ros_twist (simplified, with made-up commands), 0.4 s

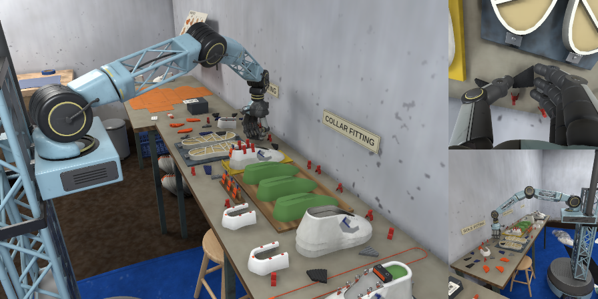R 885 330 47, 0 0 -100, -12 99 0, 40, tips 0 -32 176, 30 29 178, 0 32 179, -30 27 178. Base. Camera 66 -983 717, 39 81 -44, 89 -45 -3

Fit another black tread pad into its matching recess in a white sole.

twist: {linear: {x: -0.199, y: 0.118, z: 0.075}, angular: {x: 0.00, y: 0.01, z: 1.32}}
gripper: {position: 0.025}
thumb: {thumb_x: 0.000, thumb_y: 0.000, thumb_z: 0.000}
index: {index_x: 0.000, index_y: 0.000, index_z: 0.000}
middle: {middle_x: 0.000, middle_y: 0.000, middle_z: 0.000}
ring: {ring_x: 0.000, ring_y: 0.000, ring_z: 0.000}
cmd_vel: {linear: {x: 0.000, y: 0.000}, angular: {z: 0.000}}
